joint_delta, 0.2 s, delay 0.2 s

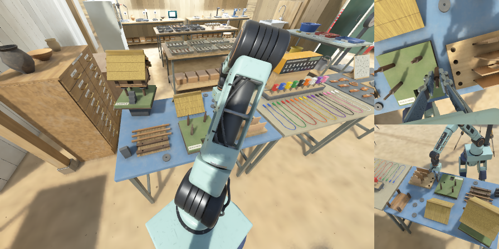R joints 69 35 19 91 -13 55 -23, 332 -447 115, 1 -1 -100, -39 -92 1, 16. Torso joints 340. Base. Head -39 47. Camera -18 85 652, 53 -43 -73, -63 -78 0

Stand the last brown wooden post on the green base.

R495446518629497434544484
